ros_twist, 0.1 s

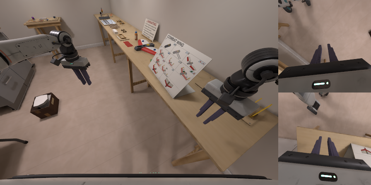R 333 -279 130, 0 0 -100, 89 45 0, 26. L 593 339 97, 0 0 -100, 12 99 0, 26. Base. Head 0 49. Camera 148 0 505, 66 0 -75, 0 -100 0

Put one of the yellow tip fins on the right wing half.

right_twist: {linear: {x: 0.031, y: -0.177, z: 0.139}, angular: {x: 0.00, y: 0.00, z: 0.00}}
right_gripper: {position: 0.026}
left_twist: {linear: {x: 0.000, y: 0.000, z: 0.000}, angular: {x: 0.00, y: 0.00, z: 0.00}}
left_gripper: {position: 0.026}
cmd_vel: {linear: {x: 0.000, y: 0.000}, angular: {z: 0.00}}
head: {pan: 0.00, tilt: 0.00}
